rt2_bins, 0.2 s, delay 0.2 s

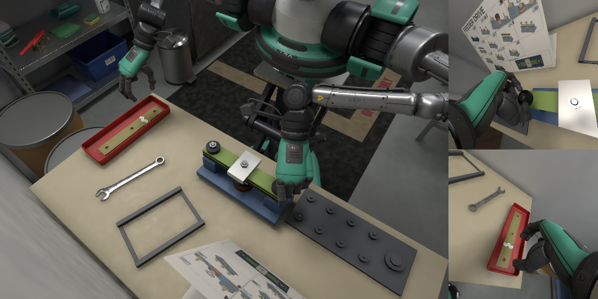R 402 -338 953, -1 1 -100, 98 -20 -1, 54, tips 15 12 125, 24 81 125, 7 81 125, -10 40 66, -22 39 60. L 444 178 952, -1 -1 -100, -84 -54 1, 16, tips 17 -26 106, 17 -69 108, 6 -44 74, -10 -40 66, -22 -39 59. Base. Camera 772 282 1542, -46 -38 -80, -60 80 -3

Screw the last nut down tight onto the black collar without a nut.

0 128 128 128 128 128 128 112 128 128 128 128 128 128 128 128 128 128 128 128 128 128 128 127 127 128 129 128 172 212 128 128 128 128 128 128 128 128 128 128 128 128 128 128 128 128 128 128
